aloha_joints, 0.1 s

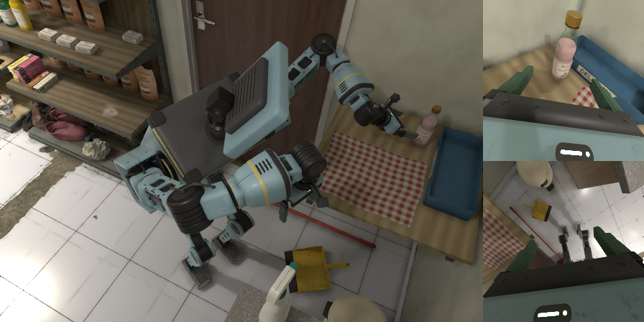R joints 156 5 -90 77 -59 100 -106, 470 29 229, 0 0 -100, 0 -100 0, 110. L joints 55 113 -30 121 39 -76 101, 436 662 136, 41 80 -44, 89 -46 -1, 110. Torso joints 307. Base. Camera 819 -479 1137, -49 41 -77, 64 77 0
[0.954, 1.979, -0.523, 2.118, 0.681, -1.318, 1.769, 1.00, 2.719, 0.092, -1.570, 1.337, -1.033, 1.743, -1.849, 1.00, 0.307, 0.000, 0.000, 0.000]

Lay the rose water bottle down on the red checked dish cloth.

[0.948, 1.965, -0.528, 2.113, 0.648, -1.335, 1.801, 1.00, 2.719, 0.094, -1.570, 1.339, -1.032, 1.743, -1.848, 1.00, 0.307, 0.000, 0.000, 0.000]
